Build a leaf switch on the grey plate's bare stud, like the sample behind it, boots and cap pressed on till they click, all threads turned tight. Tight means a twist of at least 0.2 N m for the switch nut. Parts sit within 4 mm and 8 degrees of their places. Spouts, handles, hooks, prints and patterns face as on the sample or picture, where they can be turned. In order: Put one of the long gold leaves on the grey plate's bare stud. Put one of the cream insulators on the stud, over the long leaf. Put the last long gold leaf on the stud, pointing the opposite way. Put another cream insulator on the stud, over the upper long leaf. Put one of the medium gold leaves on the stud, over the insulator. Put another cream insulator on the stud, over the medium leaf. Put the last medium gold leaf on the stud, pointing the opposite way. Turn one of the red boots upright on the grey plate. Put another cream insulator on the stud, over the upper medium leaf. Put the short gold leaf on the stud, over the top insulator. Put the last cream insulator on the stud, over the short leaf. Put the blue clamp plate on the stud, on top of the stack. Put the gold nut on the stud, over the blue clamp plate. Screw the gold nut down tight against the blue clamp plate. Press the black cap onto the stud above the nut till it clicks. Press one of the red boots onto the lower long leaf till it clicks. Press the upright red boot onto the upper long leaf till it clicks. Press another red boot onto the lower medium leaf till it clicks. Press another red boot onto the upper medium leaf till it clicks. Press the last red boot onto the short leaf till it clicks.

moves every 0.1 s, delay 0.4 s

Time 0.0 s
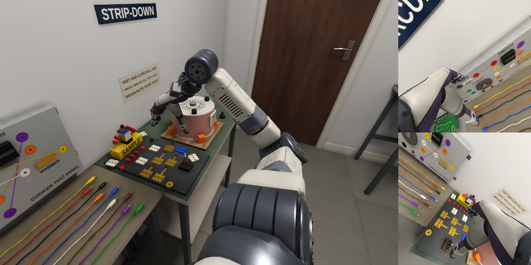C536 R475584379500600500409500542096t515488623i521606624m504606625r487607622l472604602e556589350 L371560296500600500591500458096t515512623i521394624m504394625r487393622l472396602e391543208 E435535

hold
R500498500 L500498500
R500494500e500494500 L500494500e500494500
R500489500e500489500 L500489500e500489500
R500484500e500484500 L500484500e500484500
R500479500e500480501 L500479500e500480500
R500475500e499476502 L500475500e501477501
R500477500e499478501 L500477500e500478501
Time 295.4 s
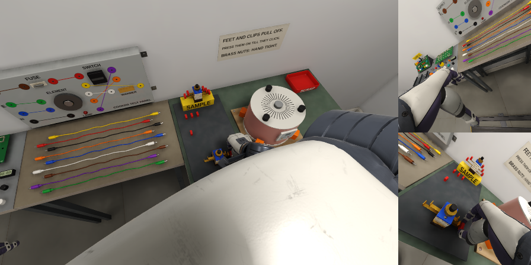C561 R530676326499600500474500596006t515533624i516561625m507545562r490542556l478542551e609601269 L381649236500600500556500417096t515512623i521394624m504394625r487393622l472396602e380546155 E466560

R501503500t508548468i510454468m500500501
R501505499
R501506500t508546469i511453467
R502508501t508544471i512451466m500500499
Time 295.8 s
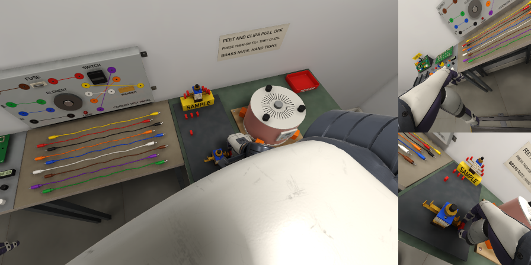C561 R530676326499600500474500596004t515534624i516561625m507545563r490543556l478542551e609601269 L381649236500600500556500417096t515512623i521394624m504394625r487393622l472396602e380546154 E466560

R502510501499500500500t508543472
R502511501
R502513501t507543471i511450468
R502514501
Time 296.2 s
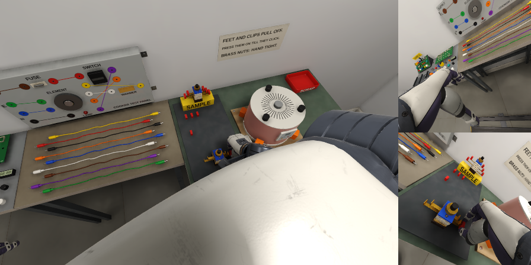C561 R530677326499600500474500596002t516538622i515564625m507545563r490543556l478542551e609602269 L381649236500600500556500417096t515512623i521394624m504394625r487393622l472396602e380546155 E466560

hold
hold
R502509502
R501506503
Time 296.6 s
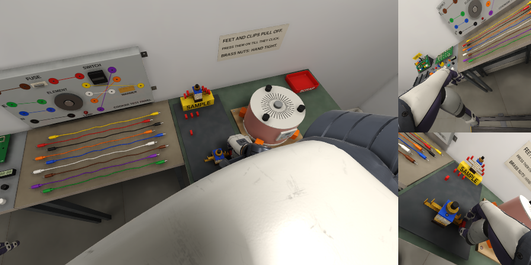C561 R531678326499600500473499596002t515538622i515565624m507545562r490543556l478542551e609602269 L381649236500600500556500417096t515512623i521394624m504394625r487393622l472396602e380546155 E466560

R500503503
R500500503
R499499503
hold
hold
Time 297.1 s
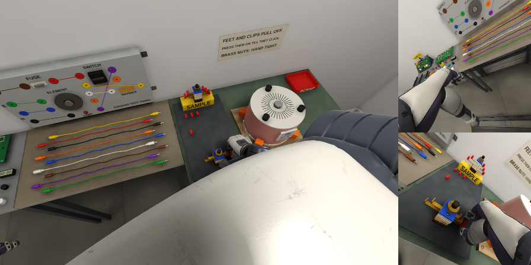C561 R531678326499600500473500596002t515539622i515565624m507545562r490543556l478542551e609602268 L381649236500600500556500417096t515512623i521394624m504394625r487393622l472396602e380546155 E466560

R500500500
hold
hold
hold
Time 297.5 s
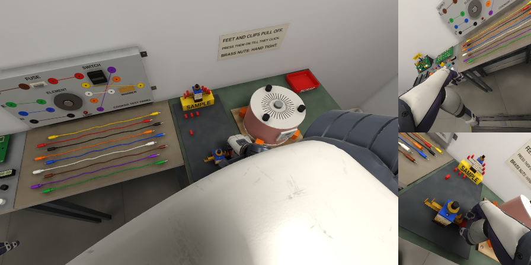C561 R530677326499600499474501596002t515539622i515566624m507545562r490543556l478542551e609602268 L381649236500600500556500417096t515512623i521394624m504394625r487393622l472396602e380546155 E466560

R500500500
Rt507541473i512448467
hold
hold
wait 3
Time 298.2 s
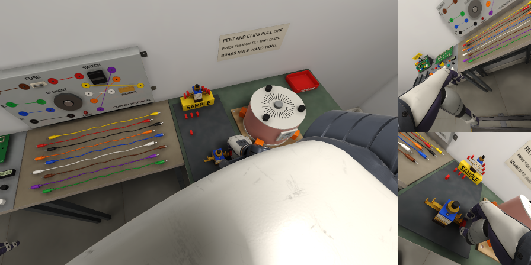C561 R531677325499600500473500596001t515540622i515567625m507545562r490543556l478542551e609602267 L381649236500600500556500417096t515512623i521394624m504394625r487393622l472396602e380546154 E466560

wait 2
Rt503525488i506467487
Rt500502499i500497499
Rt500499500i500502500
Rt500498499i500505500
Ri500503500
hold
R500497501i500498500
R499490503i500495500
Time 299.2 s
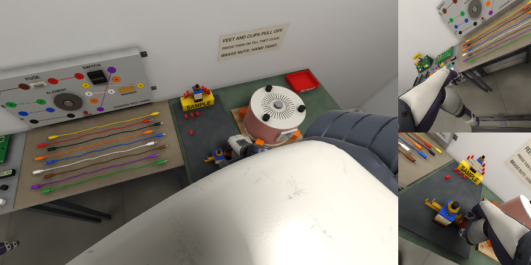C561 R531677325499600499474500596006t515536622i515569625m507545562r490543556l478542551e609602267 L381649236500600500556500417096t515512623i521394624m504394625r487393622l472396602e380546154 E466560

R498480504t500493503i500501501m499499512r500497510l501497508
R498468504t500499501i501498499m499499511r500497509
R490467507t500492502i500499500l500499506
R473478517t500495501i500498500r500500502l500500502
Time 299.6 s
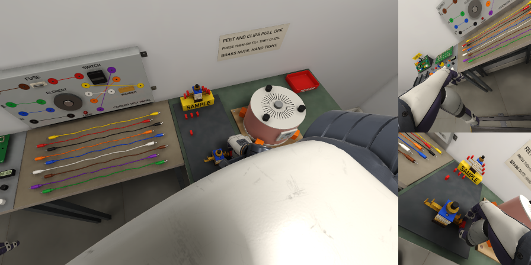C561 R530675326499600499474500596007t515535622i515568625m507545562r490543556l478542551e609601268 L381649236500600500556500417096t515512623i521394624m504394625r487393622l472396602e380546154 E466560

R459493527m500500502r500500501e468535530
R453506531500499499500m500500501e458540531
R453513531e453538526
R453515531501499500500e451534523
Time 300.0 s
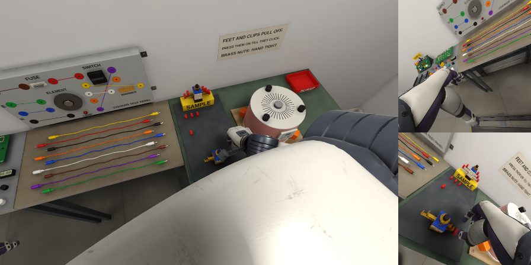C561 R525664330499600500474500596013t515528624i515568625m506544573r490540565l479539559e608602274 L381649236500600500556500417096t515512623i521394624m504394625r487393622l472396602e380546155 E466560

R455515529e452527521
R459514526
R466512522
R477510515
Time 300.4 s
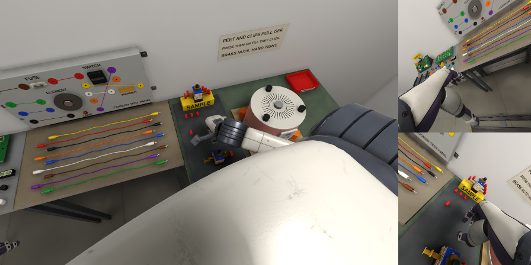C561 R505668343500600500472501596014t515527624i515568625m506543574r490540566l479539559e589618286 L381649235500600500556500417096t515512623i521394624m504394625r487393622l472396602e380546154 E466560

R487507509
hold
R500501500
hold
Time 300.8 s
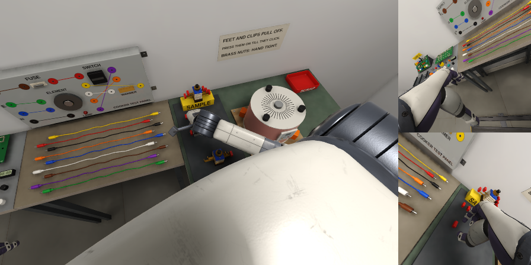C561 R490674353500600500472500596014t515527624i515568625m506543574r490540566l479539559e573625292 L381649235500600500556500417096t515512623i521394624m504394625r487393622l472396602e381546154 E466560

hold
R501505499500502500500
R502509498500503500500
R502511499500503500500
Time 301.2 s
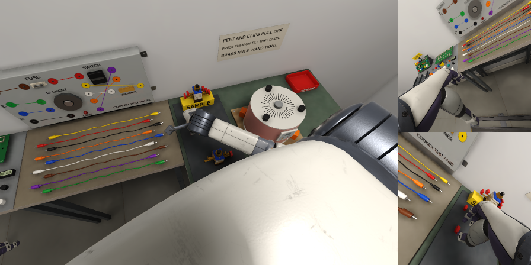C561 R489674353500600500472500596014t515527624i515568625m506543574r490540566l479539559e571626293 L381649236500600500556500417096t515512623i521394624m504394625r487393622l472396602e380546154 E466560

R501510500
R500508500
R500506500
R499504500
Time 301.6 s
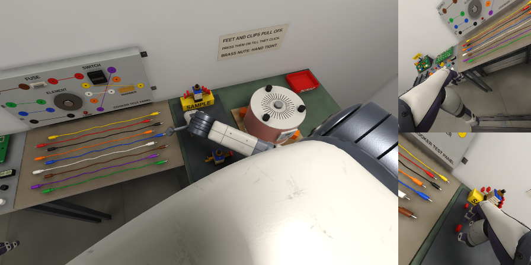C561 R490677353500600500475500597014t515527624i515568625m506543574r490540566l479539559e571626291 L381649236500600500556500417096t515512623i521394624m504394625r487393622l472396602e380546154 E466560

R500503500
hold
hold
R500500500t500505500i500496500
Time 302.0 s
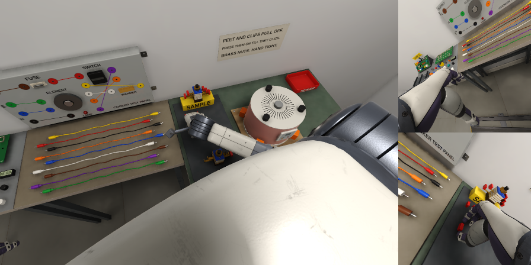C561 R490680353500600500476500597014t515527624i515568625m506543574r490540566l479539559e570627290 L381649236500600500556500417096t515512623i521394624m504394625r487393622l472396602e380546154 E466560

hold
Rt500505500i500496500
Rt500505500i500496500
Ri500496500
Rt500503499i500497499
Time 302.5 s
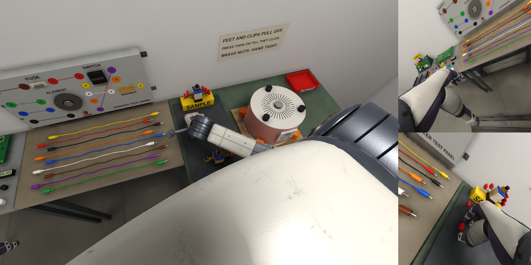C561 R490681353500600500476500597011t515529624i515566625m506543574r490540566l479539559e570627290 L381649236500600500556500417096t515512623i521394624m504394625r487393622l472396602e380546154 E466560

Rt501510496i501489496m500500498r500501498l500500498
Rt502518493i503483493m500500497r500500497
Rt502519493i503482494m500500497r500500497l501500497
Rt502519493i503483494m500500497r500500497
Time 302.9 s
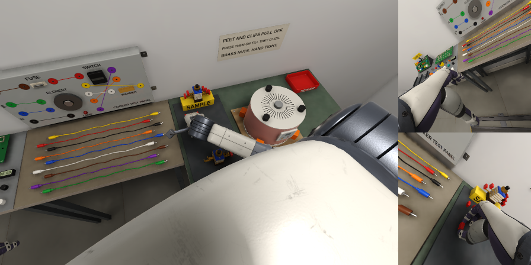C561 R490680353500600500476500597006t515532625i515563625m506543574r490540566l479539559e570627290 L381649236500600500556500417096t515512623i521394624m504394625r487393622l472396602e380546154 E466560

Rm500500497r500500497l501501497
Rt502518494m500500497r500500497
Rm500500497r500500497l500500498
R500499499500499500500m500500497r500501497l500500498
R502495494500494500500
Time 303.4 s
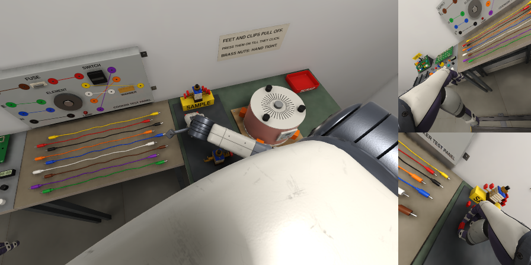C561 R490680353500600500476500597004t515534624i516562625m506544570r490540562l479539556e570627290 L381649236500600500556500417096t515512623i521394624m504394625r487393622l472396602e380546154 E466560

R504492488500487500500m500500497r499501498l500501498
R505492486500475500500
R506493486500465500500e539469529
R506494487499461500500m500501498r500501499l500501499e538462538
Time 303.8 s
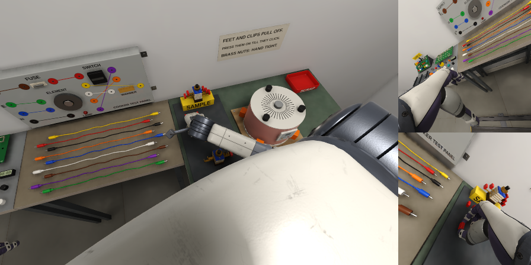C561 R490680352500600500474500597005t515534624i516562625m506544566r491541558l479540553e572626290 L381649236500600500556500417096t515512623i521394624m504394625r487393622l472396602e380546154 E466560

R505495488499461500500e530459540
R504495488499460500500
R504495487499459501500
R505495488499461501500
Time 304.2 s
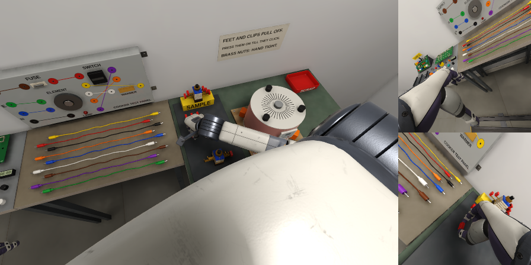C561 R492677347501600501438500579005t515534624i516562625m506544564r490541557l479541552e586615301 L381649236500600500556500417096t515512623i521394624m504394625r487393622l472396602e380546154 E466560

R506496490500462500500
R505496490500462500500
R505496490499462501500e492487518
R504495488499461501500
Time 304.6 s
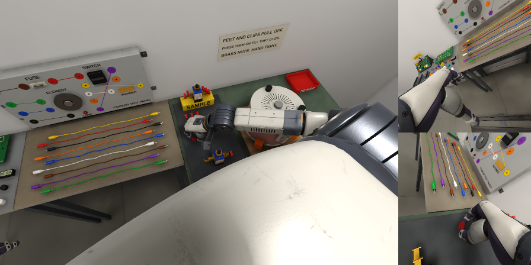C561 R494675341501600500405501530005t515534624i516562625m506545562r490542556l478541551e592597318 L381649236500600500556500417096t515512623i521394624m504394625r487393622l472396602e380546154 E466560

R504495487499460500500
R504495488499460500500
R504496488499460500500
R503497488500460500500
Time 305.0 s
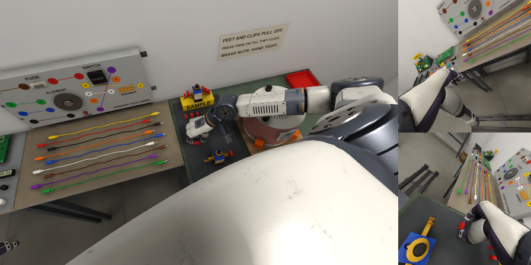C561 R496673336500600500403500475005t515534624i516562625m506545562r490542556l478541551e589590326 L381649235500600500556500417096t515512623i521394624m504394625r487393622l472396602e380546154 E466560

R504496488500459500500
R504496487500460499500
R504496487500460499500
R505497487500460500500
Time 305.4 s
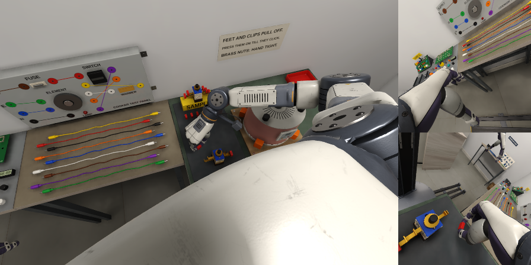C561 R498671330500600500434500425005t515534624i516562625m506545562r490542556l478541551e582593330 L381649236500600500556500417096t515512623i521394624m504394625r487393622l472396602e380546154 E466560

R505497486500460500500e476502509
R505497485500469499500e482500507
R505497485500480499500
R504499490500490500500
